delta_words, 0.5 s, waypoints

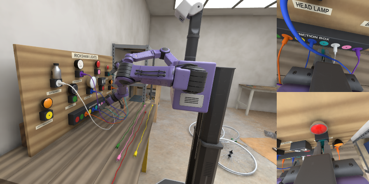R -239 114 1204, -76 63 16, 21 0 98, 12. L -255 350 957, -75 64 15, 20 1 98, 12. Base. Camera 435, 1 22 97, 100 -6 0

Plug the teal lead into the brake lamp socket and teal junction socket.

R right 1 up 1 tipaway 0 close 12 L left 19 up 1 away 4 tipaway 0 close 12 B500500500
